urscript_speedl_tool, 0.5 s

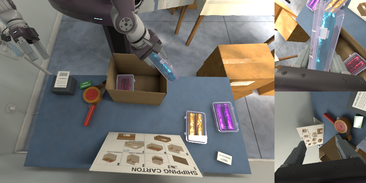R -456 501 355, 42 59 -69, -12 79 60, 81. L 75 464 307, 53 84 -7, -75 43 -51, 50. Base. Camera 825, -2 94 34, 100 2 0

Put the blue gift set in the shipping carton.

speedl(in_tool([0.001, 0.000, 0.000, 0.00, 0.00, 0.00]), a=5) # right
rq_move(36) # right
speedl(in_tool([-0.074, 0.024, 0.026, 0.08, -0.04, 1.09]), a=5) # left
rq_move(132) # left
set_base([0.000, 0.000, 0.000])
